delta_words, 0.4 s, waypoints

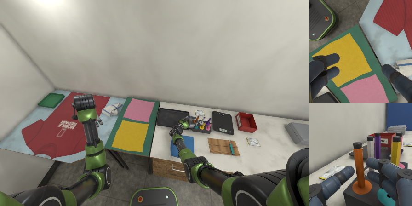R 346 836 531, 94 6 33, 34 0 -94, 18, tips 0 -18 145, 12 17 147, -12 17 147. L -365 621 392, 0 100 -1, -71 0 71, 66, tips 0 42 145, 12 -41 146, -12 -41 146. Base. Camera 1771, 0 76 65, 100 0 0

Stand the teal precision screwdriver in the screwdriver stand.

R left 51 up 45 near 22 tipaway 8 cw 11 tipleft 10 open 1t500500500i500500500m500500500 L right 0 open 1t500500500i500500500m500500500 B500500500
